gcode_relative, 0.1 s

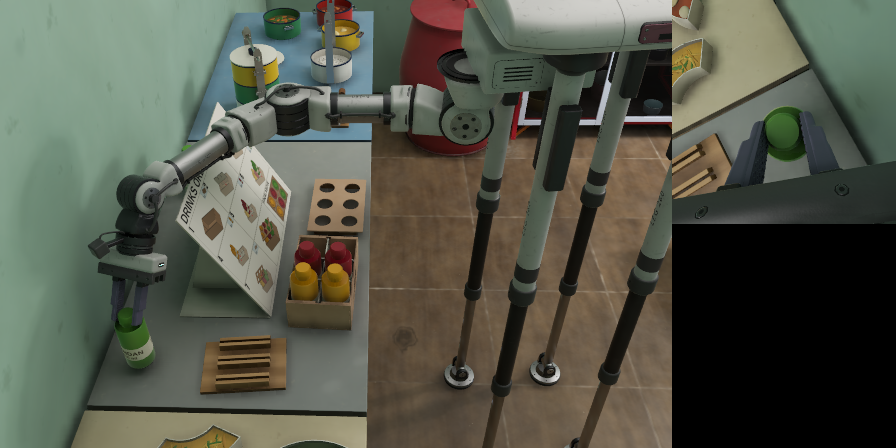R 913 306 142, 21 53 -82, 93 -37 0, 31. Base. Camera 563 1164 1065, -3 -76 -65, -100 7 -3

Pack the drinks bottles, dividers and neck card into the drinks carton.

G91 G1 X-8.5 Y-0.5 Z16.0 A-0.1 B0.0 C0.5 S21.9
